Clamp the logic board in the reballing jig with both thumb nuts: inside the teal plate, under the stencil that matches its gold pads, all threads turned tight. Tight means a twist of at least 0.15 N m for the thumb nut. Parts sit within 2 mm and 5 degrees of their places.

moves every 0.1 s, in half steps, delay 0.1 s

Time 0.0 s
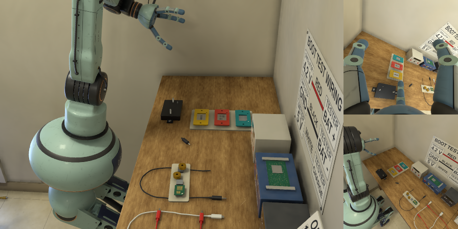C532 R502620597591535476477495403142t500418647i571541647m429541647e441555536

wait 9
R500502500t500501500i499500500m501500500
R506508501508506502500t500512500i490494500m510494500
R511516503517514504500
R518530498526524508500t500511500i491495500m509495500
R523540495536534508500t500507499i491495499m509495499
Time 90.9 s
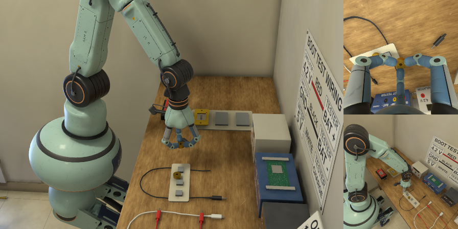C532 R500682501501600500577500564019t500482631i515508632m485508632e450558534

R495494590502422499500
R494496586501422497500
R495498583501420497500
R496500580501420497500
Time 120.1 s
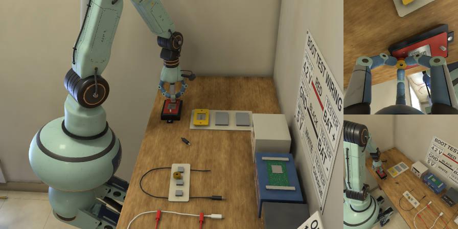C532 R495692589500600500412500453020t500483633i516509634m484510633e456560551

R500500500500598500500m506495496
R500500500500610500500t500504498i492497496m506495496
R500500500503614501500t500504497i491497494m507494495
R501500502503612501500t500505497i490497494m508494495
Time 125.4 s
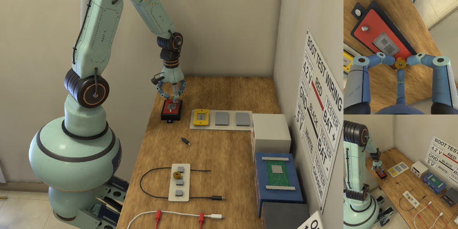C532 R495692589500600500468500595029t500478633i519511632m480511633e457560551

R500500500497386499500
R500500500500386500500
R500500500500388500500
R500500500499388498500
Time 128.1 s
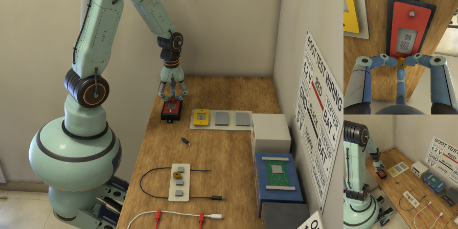C532 R495692589500600500417500555019t500484632i516508632m485509632e457560551

R498500501503606501500
R498500501502606499500
R498500501500606500500
R499500503501606502500
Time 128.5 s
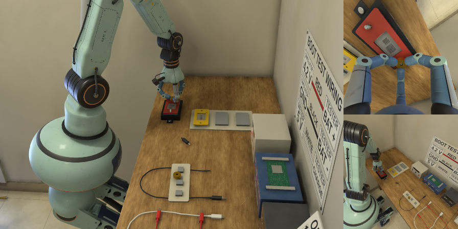C532 R495692589500600500484500599018t500483632i516508632m485508632e457560551

R499500503503608501500
R499500503502608499500
R499500503500606500500
R500500504501608502500
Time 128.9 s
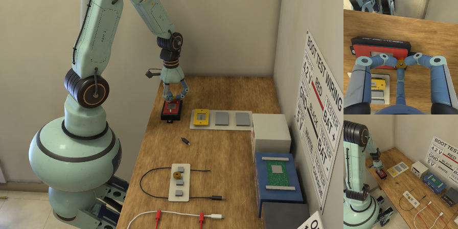C532 R495692588500600500560500580018t500483632i516508632m485508632e457560551

R500500504503608501500
R502500503502608499500
R502500503502608499500
R502500503502602499500
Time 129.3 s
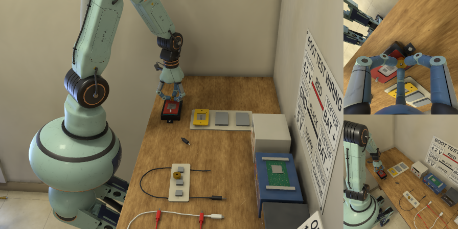C532 R494692588500600500600500500018t500483632i516508633m486509632e457560551

R502500503502592499500
R503500505500580500500
R505500504500574500500i478491484m517488485
R504500502502574499500
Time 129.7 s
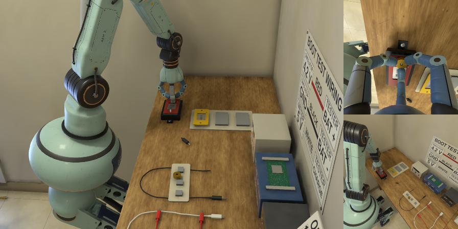C532 R494692589500600500583500444019t500483632i517507632m487510632e457560551

R504500502502572499500
R504500502500572500500i477494484m515486485
R503500501500572500500
R503500501500568500500i476498483m514482484
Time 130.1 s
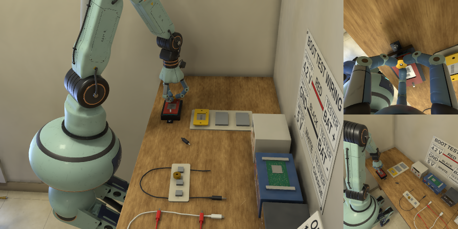C532 R494692589500600500541500409019t500484631i518503633m488513632e457560551

R503500501500542500500
R502500499500514500500t500512492i475500483m513479484
R502500499500504500500
Ri475501483m512478484
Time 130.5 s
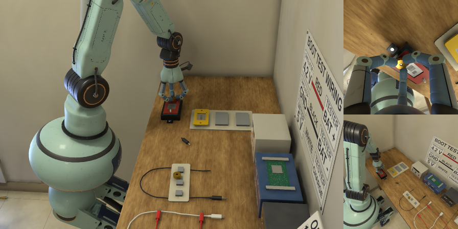C532 R495692589500600500510500401019t500484631i518502632m488514632e457560551

Rt500509494i480499486m512484487
Rt500503499i493499497m504494497
Rt500499500i501500500m499500500
Rt500497500i503502500m497502500
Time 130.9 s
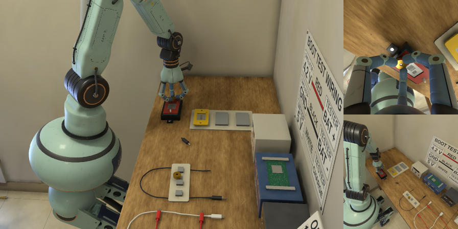C532 R495692589500600500510500400019t500484631i518502633m488514632e457560551

Rt500494500i505503500m495503500
Rt500490501i507508500m490502500
Rt500493501i504508500m492500500
Rt500496501i501507500m494498500
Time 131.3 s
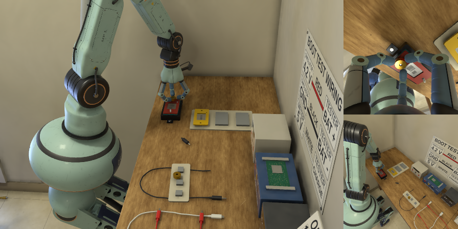C532 R495692589500600500509500400032t500476632i523507632m482516632e457560551

Ri499504500m497498500
Rm499498500
hold
Ri500501500
R500496500
R500478500500498500500
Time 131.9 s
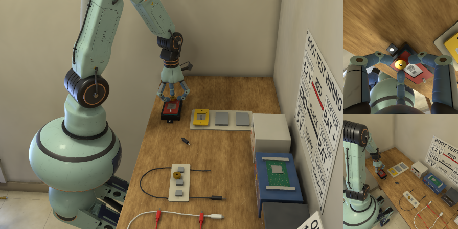C532 R495692589500600500509500400036t500474632i523512633m478513632e457560551

R501456497500496500500
R500428488499488498500
R499408472496482498500
R500412439497484499500
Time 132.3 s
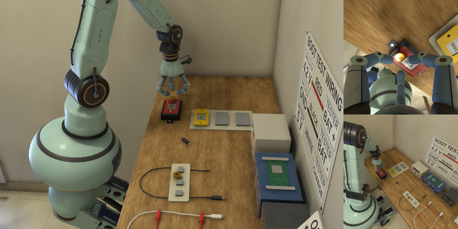C532 R495682588501600500514500401036t500474632i523513633m478513632e450558546

R501430407498490501500
R502454386497494502500
R502472374
R503486371
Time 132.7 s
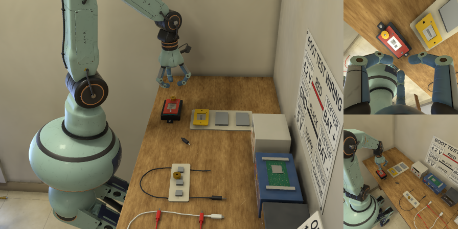C532 R495667570501600499523499403036t500474632i523513633m478513632e432554535

R502494370498502501500
R501500372498504501500
R501502372
R502502370497502502500
